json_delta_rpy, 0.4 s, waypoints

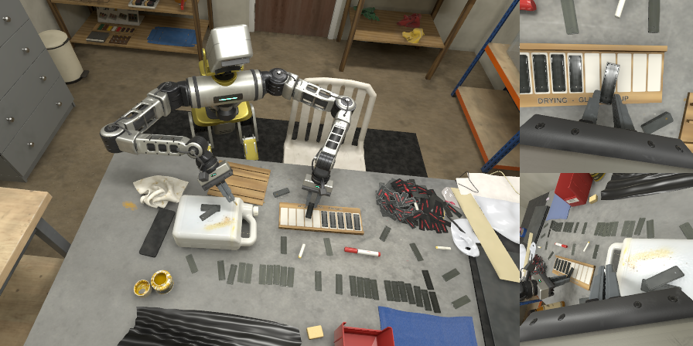R 520 -75 912, 58 39 -72, 16 -91 -37, 1. L 520 255 751, 25 -16 -95, -52 -86 1, 23. Base. Camera 1090 -158 1848, -56 18 -81, 25 97 4

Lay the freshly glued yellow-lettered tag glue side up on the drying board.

{"right": {"position": {"x": 69.4, "y": -111.2, "z": -1.5}, "rotation": {"roll": -8.3, "pitch": -0.8, "yaw": 1.7}, "grip": 0.00}, "left": {"position": {"x": 26.6, "y": 17.8, "z": 1.7}, "rotation": {"roll": 0.7, "pitch": 0.0, "yaw": 12.9}, "grip": 0.00}, "base": {"forward": 0.5, "left": 0.1, "turn_left": 0.0}}
